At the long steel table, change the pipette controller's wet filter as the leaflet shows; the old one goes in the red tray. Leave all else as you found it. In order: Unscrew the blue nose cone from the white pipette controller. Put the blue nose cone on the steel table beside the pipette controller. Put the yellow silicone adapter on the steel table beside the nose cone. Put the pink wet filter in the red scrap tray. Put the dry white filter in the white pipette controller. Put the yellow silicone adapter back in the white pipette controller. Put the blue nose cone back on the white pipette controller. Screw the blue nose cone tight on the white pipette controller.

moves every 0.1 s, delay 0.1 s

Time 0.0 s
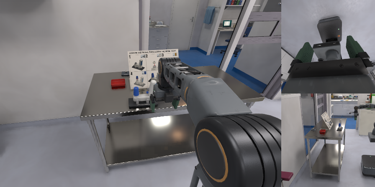C535 R527597358500600500598500518094e536540275 E490536

hold
R500498500
R500493500e500494500
R500487500e500486500
R500481500e500480500
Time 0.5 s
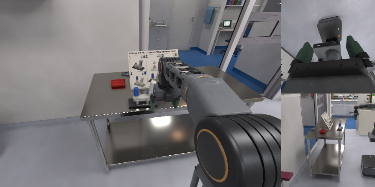C535 R527596358500600500598500518094e536541275 E490536

R500477500e500479500
R500474500e500479500
R500476500e500479500
R500479500e500479500
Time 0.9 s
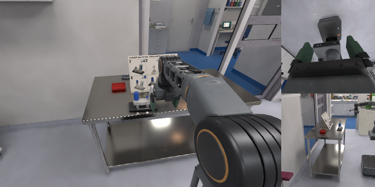C535 R527595358500600500598500518094e536541274 E490536

R500480500e500479500
R500480500e500479500
R500479500e500479500
R500479500e500479500
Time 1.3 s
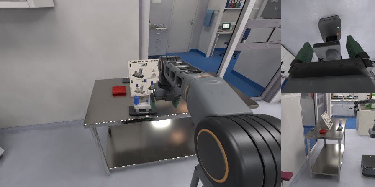C535 R527595358500600500598500518094e536541275 E490536

R500478500e500479500
R500479500e500479500
R500480500e500479500
R500480500e500479500
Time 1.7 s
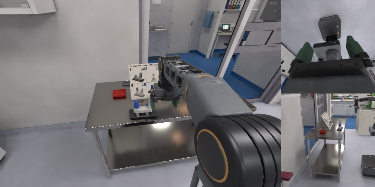C535 R527595358500600500598500518094e535541274 E490536

R500479500e500479500
R500482500e500479500
R500487500e500480500
R500493500e500488500
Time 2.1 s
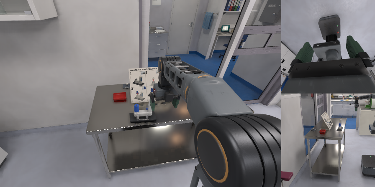C535 R527596358500600500598500518094e535541275 E490536

hold
hold
hold
hold
hold
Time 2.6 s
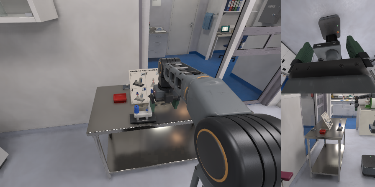C535 R527597358500600500598500518094e535540275 E490536

B501500502
B503500507
B506500515
B509500522
B511500529
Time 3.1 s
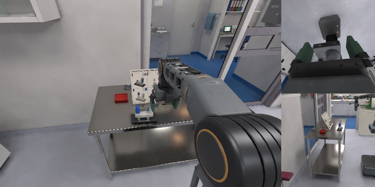C535 R526596358500600500598500518094e535540275 E490536

B514500536
B517501543
R499500501 B520501549
B522501554
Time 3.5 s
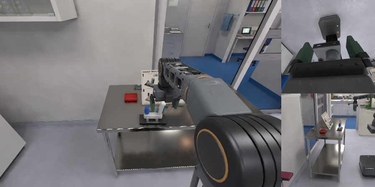C535 R526596358500600500598500518094e535540275 E490536

R499500500 B524501558
B526502564
B528502569
B530502573
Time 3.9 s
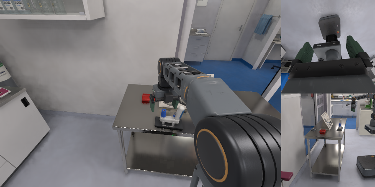C535 R526597358500600500598500518094e535540275 E490536

B532502575
B532502579
B533503581
B534503583
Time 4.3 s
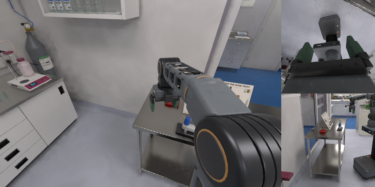C535 R526597357500600500598500518094e535540274 E490536

B535503584
B534503583
B534503584
B534503583
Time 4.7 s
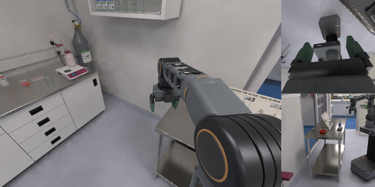C535 R526597357500600500598500518094e535540274 E490536

B534503581
B533503579
B532503576
B530502572
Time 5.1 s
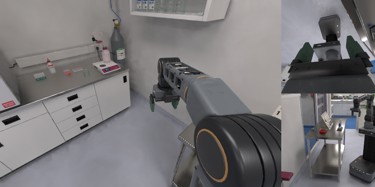C535 R526597358500600500598500518094e535540275 E490536

B529502569
B527502566
B526502563
B523502555
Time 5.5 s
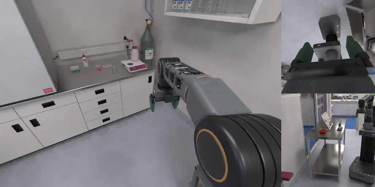C535 R526597358500600500598500518094e535540274 E490536

B520502549
B518501544
B516501538
R501500500 B513501532
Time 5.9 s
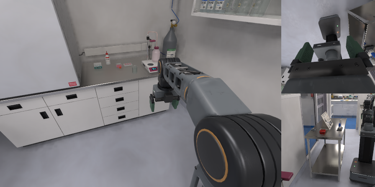C535 R526596358500600500598500518094e535540275 E490536

B510501526
B507501520
B504501512
R501500500
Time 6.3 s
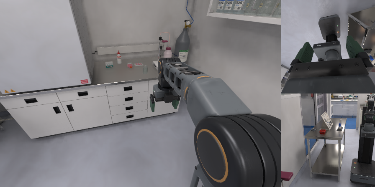C535 R526597357500600500598500518094e536540274 E490536

hold
hold
hold
B500500500 E497499
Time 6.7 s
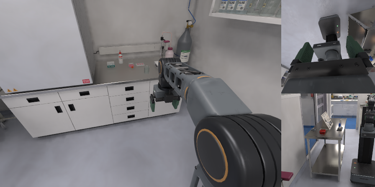C535 R527597358500600500598500518094e536540275 E490536

E480496
E449489
E415482
E387476
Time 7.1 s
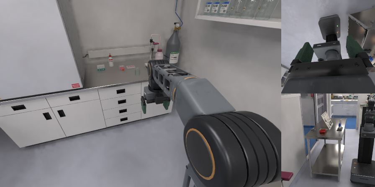C534 R511597359500600500595500530094e530540278 E483534

E375473
E381474
E403479
E438487
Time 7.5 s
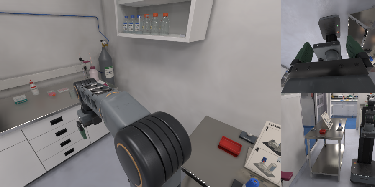C527 R446600347500600500569500573094e502543285 E454528

hold
hold
hold
hold
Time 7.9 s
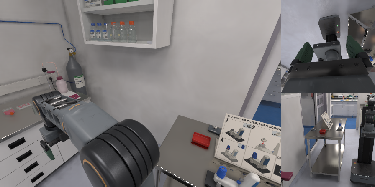C526 R428600337500600500557500582094e493544284 E445526

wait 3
B503500499
B509500496
B516500492
B523500487
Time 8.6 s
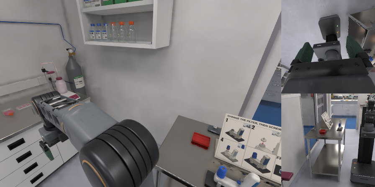C526 R427600336500600500556500583094e492544284 E445526

B529499482
B536499478
B542499478
B547499477
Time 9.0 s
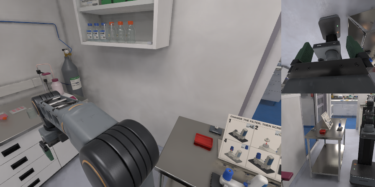C526 R427600336500600500556500583094e492544284 E445526

B552498473
R500500501 B557498471
B562498471
B565497470
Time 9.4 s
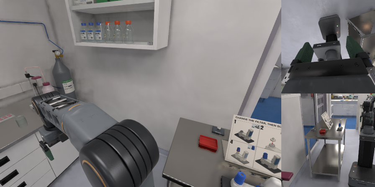C526 R427600337500600500556500583094e492544284 E445526

B568497468
B570497469
B572497469
B572497468
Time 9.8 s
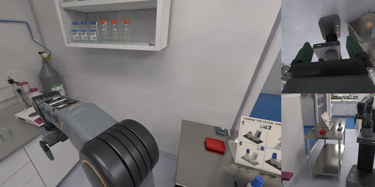C526 R428600337500600500556500583094e492544284 E445526

B573497469
B573497469
B572497469
B570498470
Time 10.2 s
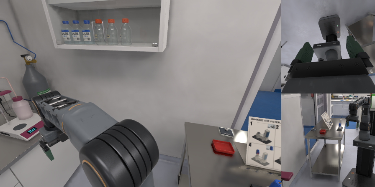C526 R428600337500600500556500583094e493544284 E445526

B567498471
B565498471
B561498473
B557498476
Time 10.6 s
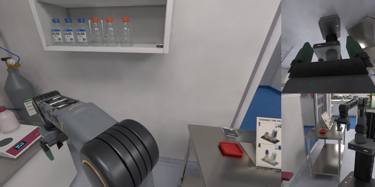C526 R428600337500600500556500583094e493544284 E445526

B552498477
B547499480
B541499483
B535499485
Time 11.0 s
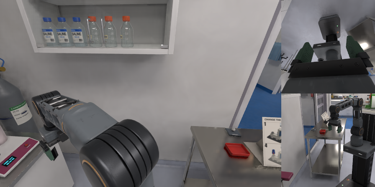C526 R428600337500600500556500583094e493544284 E445526

B529499487
B522499491
B516499494
B509499497
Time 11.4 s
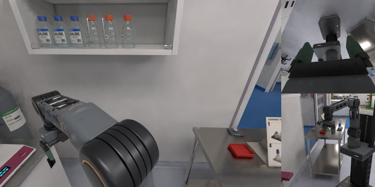C526 R428600336500600499556500583094e493544284 E445526

B503499498
B501499494
B503499487
B505499481
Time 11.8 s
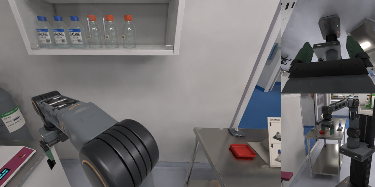C526 R427600337500600500556500583094e492544284 E445526

B507499477
B510499473
B512499468
B513499464
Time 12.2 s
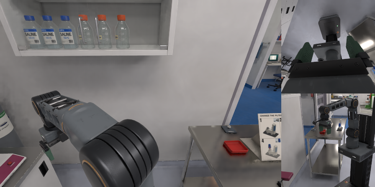C526 R427600337500600500556500583094e492544284 E445526

B515499459
R501500500 B517499455
B519499450
B520499446
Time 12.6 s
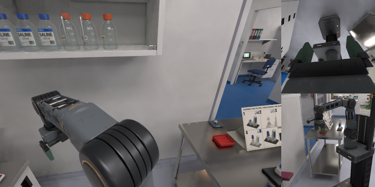C526 R428600337500600500556500583094e492544284 E445526

B521498441
B523498437
R500500501 B524498434
B525498432
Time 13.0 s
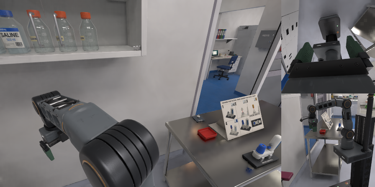C526 R428600337500600500556500583094e492544284 E445526

B527498427
B528498426
R500500501 B528498424
B528497421
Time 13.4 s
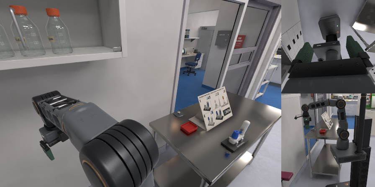C526 R428600337500600500556500583094e493544284 E445526

B529497419
B530497419
B530497420
B530497418
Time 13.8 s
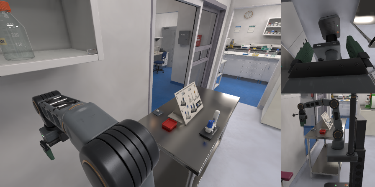C526 R428600337500600500556500583094e493544284 E445526

B530497418
B530497419
B530497420
B529497420
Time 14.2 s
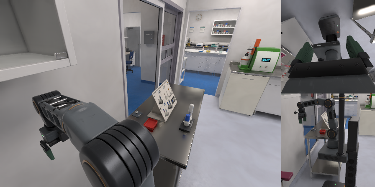C526 R428600337500600500556500583094e493544284 E445526

B529497422
B528497424
B528498427
B526498431
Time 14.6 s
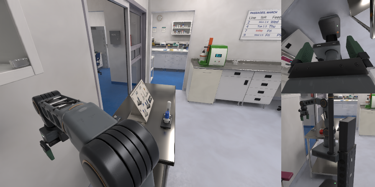C526 R428600337500600500556500583094e493544284 E445526

B526498432
R500500500 B524498434
B523498438
B522498441
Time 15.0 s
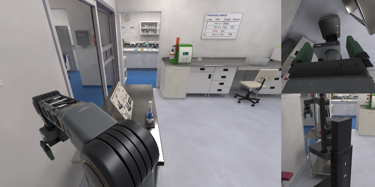C526 R428600337500600500556500583094e493544284 E445526

B521498445
B519498450
B518499453
B516499457
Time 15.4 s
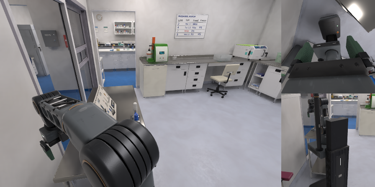C526 R428600337500600500556500583094e493544284 E445526

B514499462
R500500499 B512499466
B510499471
B508499476
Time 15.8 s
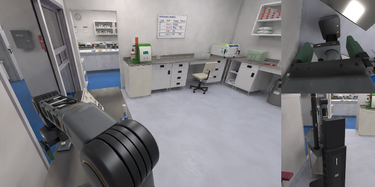C526 R428600337500600500556500583094e493544284 E445526

B507499480
B505499485
B503499491
R500499499
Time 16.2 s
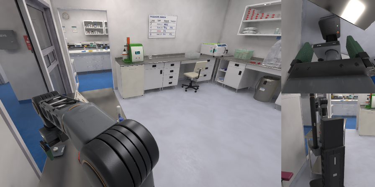C526 R428600337500600500556500583094e493544284 E445526

hold
hold
hold
B500500500 E503501
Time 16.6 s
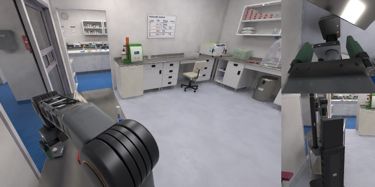C526 R428600336500600500556500583094e493544284 E445526

E521508
E551521
E585536
E612548
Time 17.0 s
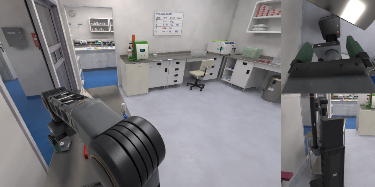C527 R436600342500600500563500578094e497543285 E449528

E625553
E619550
E597540
E562526
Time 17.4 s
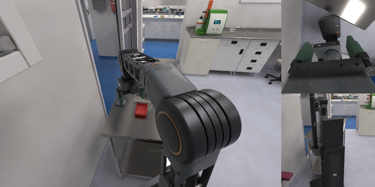C539 R498595361500600500592500539094e525538282 E478540

hold
hold
hold
hold
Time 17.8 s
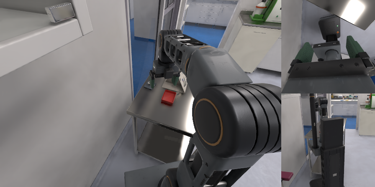C544 R526593360500600500598500519094e535537277 E490545

hold
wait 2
B503500494
B507500482
B513500468
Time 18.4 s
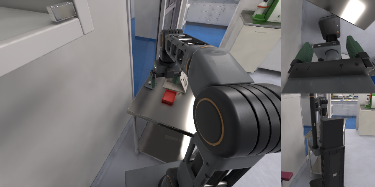C544 R527593360500600500598500518094e536536277 E490545

B518499457
R501500501 B523499448
B526499441
B528499435
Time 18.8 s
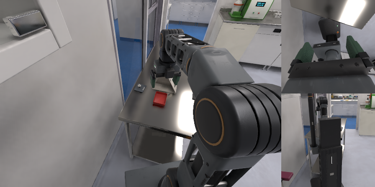C545 R527593360500600500598500518094e536536277 E490545

R501500500 B530498430
B530498428
B529498430
B527499435
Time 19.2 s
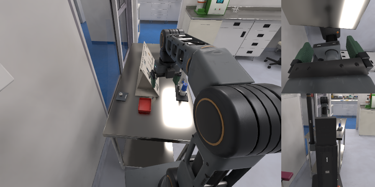C545 R527593359500600500598500518094e536536276 E490545

B523499443
B519499452
B515499462
R499500500 B510500476
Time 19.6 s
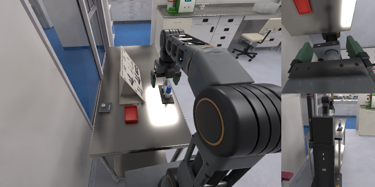C545 R527593359500600500598500518094e536536276 E490545

B504500489
hold
hold
R500500500
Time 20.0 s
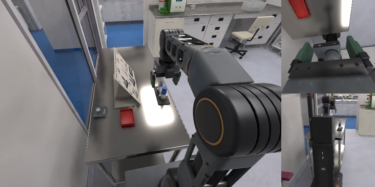C545 R527593360500600500598500518094e536537277 E490545

hold
hold
hold
hold
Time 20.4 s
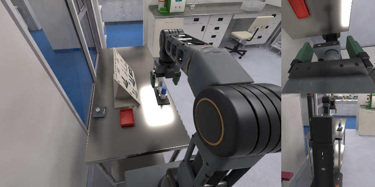C545 R527593359500600500598500518094e536536277 E490545

hold
R502506507500507500460
R504513515500514500460
R506520523500517500460
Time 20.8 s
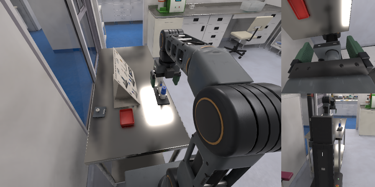C545 R527594361500600500599500514094e535537278 E490545

R507523526500518500460
R508525528500517500465
R508526528500517500500
R508525528501517500500
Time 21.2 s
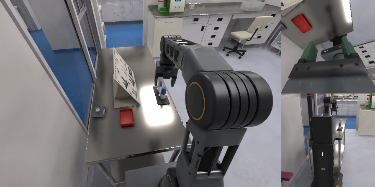C545 R530603371500600499599500488066e535539289 E490545

R508525528501517500500
R508525528500517500500
R508525528500517500500
R507525528501517499500
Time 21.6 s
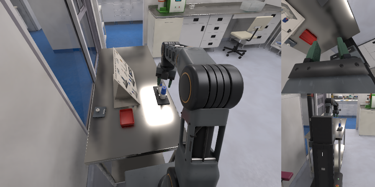C545 R533614383499600499593500463049e536544302 E490545

R507525527501517499500
R507526527501517500500
R508526527501517500500
R508526527500517500500
